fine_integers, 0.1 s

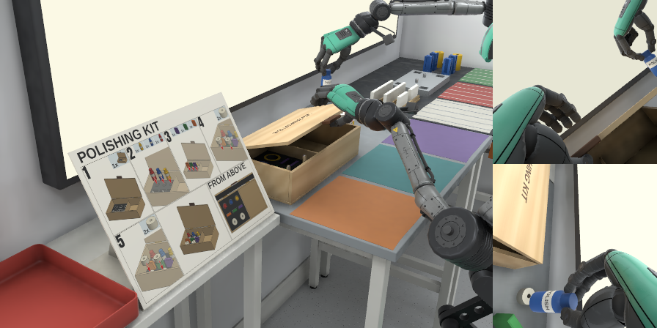R 504 -480 1006, 29 -32 -90, 82 58 5, 15, tips 15 31 124, 24 61 125, 6 60 125, -10 43 56, -22 42 51. L 482 -189 978, 54 -52 -66, -46 47 -75, 43, tips 15 -17 124, 21 -76 125, 4 -76 125, -12 -76 122, -28 -78 109. Base. Camera 442 1135 1439, 17 -89 -42, -98 -19 0
50361,-48021,100640,12655,24051,-2137,1454,1492,3116,12425,2425,6113,12483,634,6027,12526,-997,4336,5563,-2167,4158,5052,48243,-18863,97776,-9949,23998,-10822,4348,1489,-1714,12397,2081,-7555,12530,434,-7569,12513,-1228,-7618,12163,-2781,-7818,10946,0,0,0

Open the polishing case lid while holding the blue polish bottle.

50344,-48001,100668,12654,24049,-2135,9,1645,4512,12021,2288,5450,12258,587,5400,12278,-1031,4280,5580,-2093,4082,5104,48772,-19099,99290,-10028,24093,-10760,4091,1485,-2062,12399,2080,-7520,12528,433,-7560,12516,-1228,-7218,12163,-2781,-7417,10946,3,15,3
